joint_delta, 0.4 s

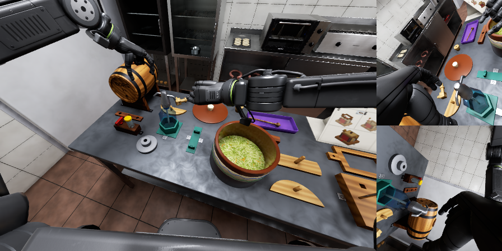R joints 123 46 -114 130 44 -23 -2, 483 -9 301, 85 23 -47, -26 97 0, 36, tips 12 6 104, 13 73 105, 5 37 62, -8 34 56, -18 32 50. L joints 122 50 -106 89 118 -63 -13, 558 196 330, 0 0 -100, -66 75 0, 62, tips 13 -2 105, 20 -77 105, 5 -76 105, -8 -34 55, -18 -33 50. Torso joints 701. Base. Head 3 49. Camera 132 5 548, 66 4 -75, 6 -100 0

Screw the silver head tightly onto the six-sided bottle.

done
